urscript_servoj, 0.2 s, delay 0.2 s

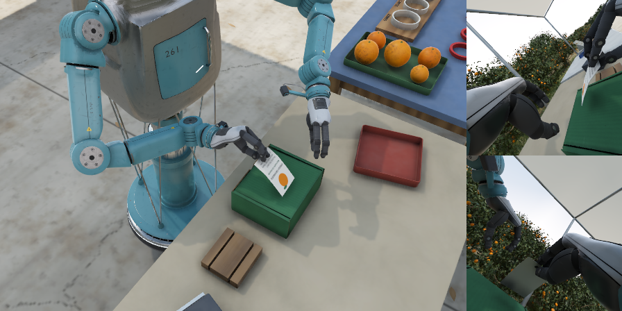R joints 32 33 -72 112 -73 -64 100, 503 -76 975, 91 14 -39, 38 6 92, 0, tips 15 40 123, 24 50 125, 6 52 125. L joints 76 39 -90 96 18 -18 59, 589 44 968, 38 -37 -85, -62 58 -53, 46, tips 15 -16 124, 24 -78 126, 7 -77 125. Torso joints 328. Base. Camera 937 -667 1812, -44 49 -75, 74 68 1
servoj([0.5525, 0.5744, -1.2653, 1.9501, -1.2738, -1.1134, 1.7377]) # right
rq_move(255) # right
set_thumb([0.015, 0.040, 0.123]) # right
set_index([0.024, 0.050, 0.125]) # right
set_middle([0.006, 0.052, 0.125]) # right
servoj([1.3252, 0.6721, -1.5703, 1.6758, 0.3211, -0.3191, 1.0268]) # left
rq_move(133) # left
set_thumb([0.015, -0.016, 0.124]) # left
set_index([0.024, -0.078, 0.126]) # left
set_middle([0.007, -0.077, 0.125]) # left
set_torso([0.328])
set_base([0.000, 0.000, 0.0000])

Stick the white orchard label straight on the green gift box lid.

servoj([0.5690, 0.5319, -1.2983, 1.9356, -1.2743, -1.1234, 1.7170]) # right
set_thumb([0.015, 0.050, 0.120]) # right
set_index([0.022, 0.043, 0.123]) # right
set_middle([0.006, 0.048, 0.122]) # right
servoj([1.3223, 0.6714, -1.5692, 1.6744, 0.3190, -0.3182, 1.0275]) # left
rq_move(134) # left
set_thumb([0.015, -0.017, 0.124]) # left
